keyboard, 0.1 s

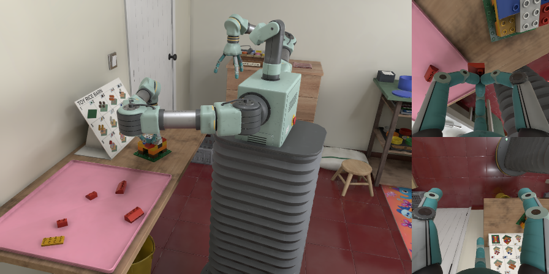R 143 446 1750, 0 100 0, -70 0 -71, 142, tips 0 -82 147, 71 41 147, -71 41 147. L -210 648 1313, 0 100 -1, 34 1 94, 4, tips 0 9 132, 9 -5 132, -9 -5 132. Base. Camera 777, 1 42 91, 100 -3 0

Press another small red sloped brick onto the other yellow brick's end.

L> w19 q3 x4
